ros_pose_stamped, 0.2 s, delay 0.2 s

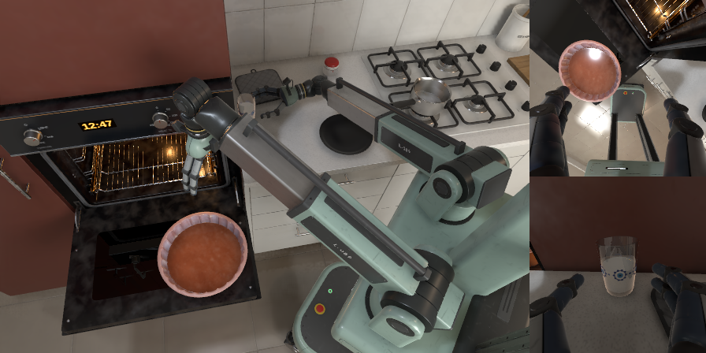R 757 -279 59, 61 78 -14, 79 -62 0, 96, tips 0 -57 146, 12 56 147, -12 56 147. L 598 168 297, 0 0 -100, 0 -100 0, 126, tips 0 75 145, 12 -74 147, -12 -74 147. Camera 185 515 1042, 32 -45 -83, -82 -57 0
right_pose: {position: {x: 0.7573, y: -0.2787, z: 0.0587}, orientation: {x: -0.677, y: -0.330, z: -0.591, w: 0.288}}
right_gripper: {position: 0.0956}
right_thumb: {thumb_x: 0.0000, thumb_y: -0.0568, thumb_z: 0.1456}
right_index: {index_x: 0.0115, index_y: 0.0559, index_z: 0.1471}
right_middle: {middle_x: -0.0115, middle_y: 0.0559, middle_z: 0.1471}
left_pose: {position: {x: 0.5983, y: 0.1684, z: 0.2967}, orientation: {x: -1.000, y: 0.000, z: 0.000, w: 0.000}}
left_gripper: {position: 0.1261}
left_thumb: {thumb_x: 0.0000, thumb_y: 0.0752, thumb_z: 0.1454}
left_index: {index_x: 0.0115, index_y: -0.0741, index_z: 0.1465}
left_middle: {middle_x: -0.0115, middle_y: -0.0741, middle_z: 0.1465}

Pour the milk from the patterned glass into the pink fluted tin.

right_pose: {position: {x: 0.7862, y: -0.2417, z: 0.0516}, orientation: {x: -0.678, y: -0.330, z: -0.591, w: 0.287}}
right_gripper: {position: 0.0834}
right_thumb: {thumb_x: 0.0000, thumb_y: -0.0478, thumb_z: 0.1452}
right_index: {index_x: 0.0115, index_y: 0.0490, index_z: 0.1467}
right_middle: {middle_x: -0.0115, middle_y: 0.0490, middle_z: 0.1467}
left_pose: {position: {x: 0.5981, y: 0.1685, z: 0.2968}, orientation: {x: -1.000, y: 0.000, z: 0.000, w: 0.000}}
